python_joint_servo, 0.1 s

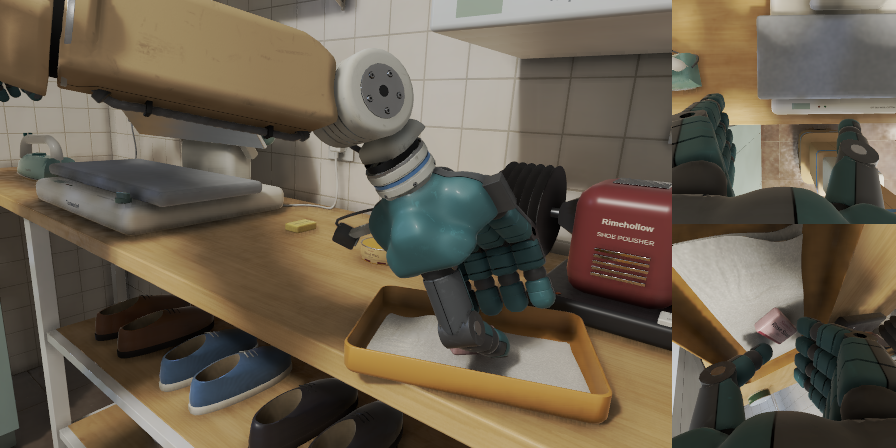R joints 8 52 62 -141 45 158, 523 -741 911, 50 -35 -79, 87 25 43, 33, tips 0 -31 180, 43 28 183, 14 28 183, -14 28 183, -43 28 183. L joints 2 77 129 65 -81 129, 441 406 1135, 41 0 -91, 0 -100 0, 156, tips 0 97 180, 43 -93 183, 14 -93 183, -14 -93 183, -43 -93 183. Torso joints 667. Camera 68 -901 1115, 74 63 -24, 65 -76 3
right.servo_j([0.142, 0.904, 1.086, -2.464, 0.779, 2.752])
right.gripper.move(0.033)
right.move_thumb(0.000, -0.031, 0.180)
right.move_index(0.043, 0.028, 0.183)
right.move_middle(0.014, 0.028, 0.183)
right.move_ring(-0.014, 0.028, 0.183)
right.move_little(-0.043, 0.028, 0.183)
left.servo_j([0.033, 1.335, 2.252, 1.141, -1.410, 2.248])
left.gripper.move(0.156)
left.move_thumb(0.000, 0.097, 0.180)
left.move_index(0.043, -0.093, 0.183)
left.move_middle(0.014, -0.093, 0.183)
left.move_ring(-0.014, -0.093, 0.183)
left.move_little(-0.043, -0.093, 0.183)
torso.move(0.667)

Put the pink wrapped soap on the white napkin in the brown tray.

right.servo_j([0.156, 0.887, 1.053, -2.478, 0.771, 2.752])
right.move_index(0.043, 0.028, 0.184)
right.move_middle(0.014, 0.028, 0.184)
right.move_ring(-0.014, 0.028, 0.184)
right.move_little(-0.043, 0.028, 0.184)
left.servo_j([0.031, 1.338, 2.253, 1.143, -1.407, 2.250])
